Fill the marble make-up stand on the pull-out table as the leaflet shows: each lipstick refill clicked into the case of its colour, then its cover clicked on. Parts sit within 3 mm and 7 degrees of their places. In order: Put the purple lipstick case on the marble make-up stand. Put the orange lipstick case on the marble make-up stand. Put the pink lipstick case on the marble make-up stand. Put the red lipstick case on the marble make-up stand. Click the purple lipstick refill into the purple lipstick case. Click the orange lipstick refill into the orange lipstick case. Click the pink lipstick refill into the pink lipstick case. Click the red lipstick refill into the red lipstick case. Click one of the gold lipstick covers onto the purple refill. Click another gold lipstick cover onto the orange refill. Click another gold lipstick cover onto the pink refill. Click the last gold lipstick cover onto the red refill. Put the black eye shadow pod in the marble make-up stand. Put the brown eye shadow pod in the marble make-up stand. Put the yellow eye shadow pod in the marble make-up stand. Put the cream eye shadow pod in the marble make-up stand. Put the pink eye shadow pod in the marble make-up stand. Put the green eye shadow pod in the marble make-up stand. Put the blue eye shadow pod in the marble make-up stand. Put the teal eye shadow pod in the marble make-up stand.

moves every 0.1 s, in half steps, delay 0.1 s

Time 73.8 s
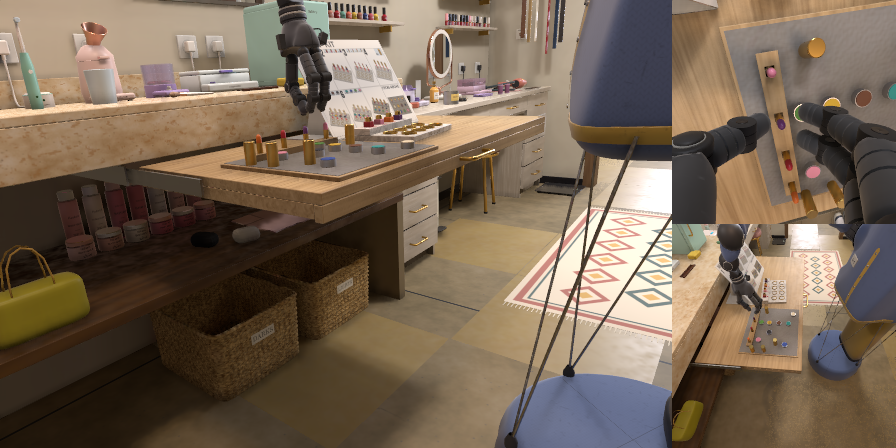C518 R480518520511599489561485423027t500475677i515524678m485524678e556396591

R493516489
R499504496
hold
hold
R501516496t500503500i500497500m500497500
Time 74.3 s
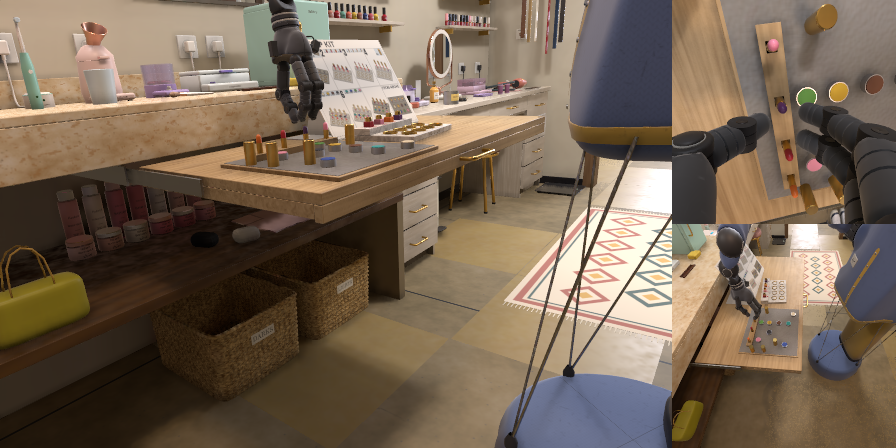C518 R478521518509599489563486423027t500475677i515524678m485524678e554398590

R501534498t500506498i500496499m500496499
R501540498t500503500i500497500m500497500
R501534498t500507498i500495499m500495499
R501524496t500513495i500489497m500490497
R501516496t500498501i500501501m500500501
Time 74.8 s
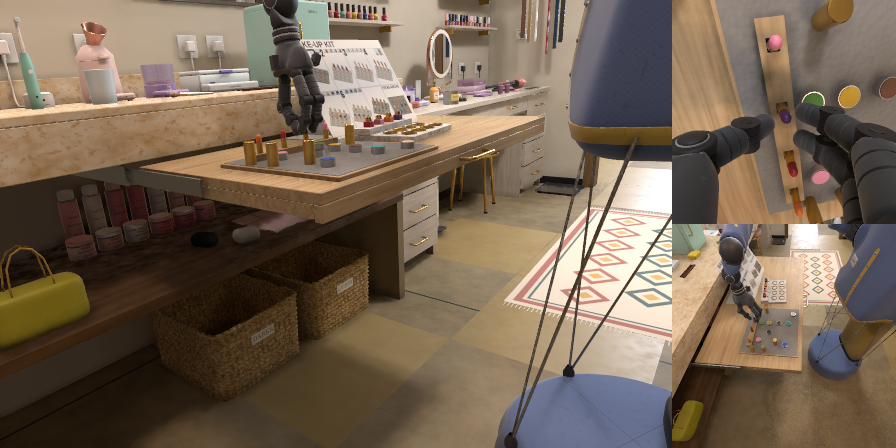C518 R478529518509599489563486423015t500481675i515519677m485519677e552404591

R503508499i500504501
Rt500490504
R501498498t500496501
Rt500499500
Rt500505500i500496500m500495500
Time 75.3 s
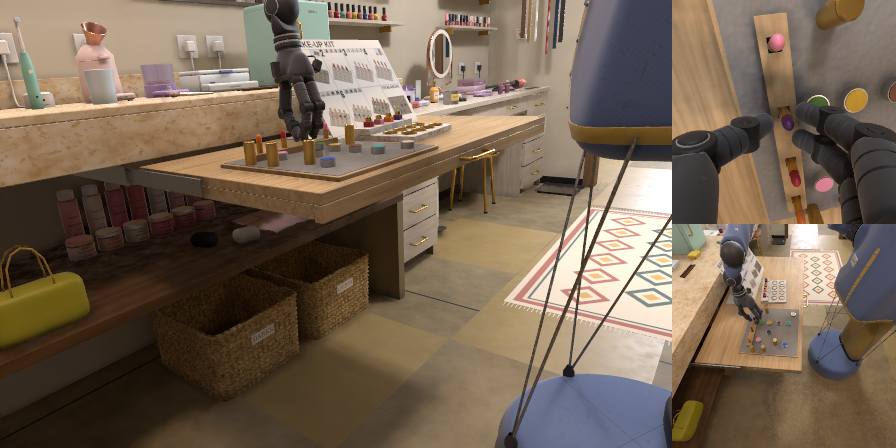C518 R478531518509599489563486423020t500478677i515521678m485520678e551405591

Rm500494500
Rt500505500i500495500
Rt500506500i500495500m500494500
Rt500506500i500495500m500494500
Rt500506500i500495500m500494500
